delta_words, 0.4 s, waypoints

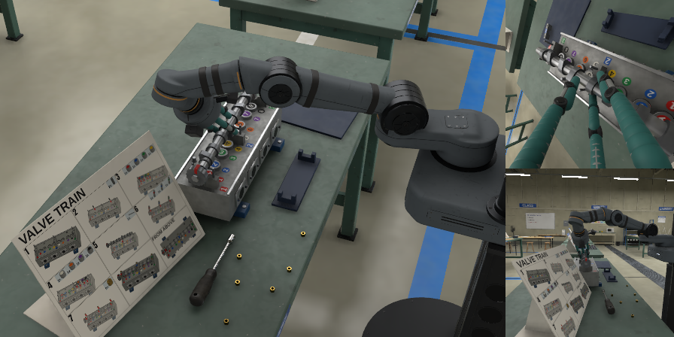R -63 1149 1479, 37 76 54, 73 12 -67, 40. Base. Camera 1320, 0 66 75, 100 -1 0

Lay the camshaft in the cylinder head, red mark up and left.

R right 1 down 12 near 4 tipnear 1 cw 1 tipright 1 close 11
